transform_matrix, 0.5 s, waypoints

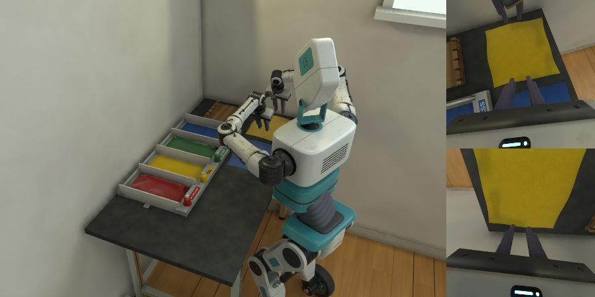R 545 -416 905, 10 -34 -94, 96 29 0, 32. L 484 -216 903, 13 -42 -90, -96 -29 0, 32. Base. Camera -640 1130 2058, 59 -55 -60, -68 -74 1
right matrix: -0.277 0.956 0.100 0.545 0.895 0.294 -0.337 -0.416 -0.351 -0.004 -0.936 0.905; gripper: 0.032
left matrix: 0.260 -0.957 0.131 0.484 -0.858 -0.291 -0.424 -0.216 0.444 -0.002 -0.896 0.903; gripper: 0.032
base: 0.000 0.000 0.000

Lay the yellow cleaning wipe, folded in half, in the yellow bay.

right matrix: -0.340 0.927 0.158 0.559 0.843 0.375 -0.386 -0.452 -0.417 0.002 -0.909 0.845
left matrix: 0.327 -0.928 0.181 0.481 -0.812 -0.373 -0.448 -0.257 0.484 0.000 -0.875 0.844
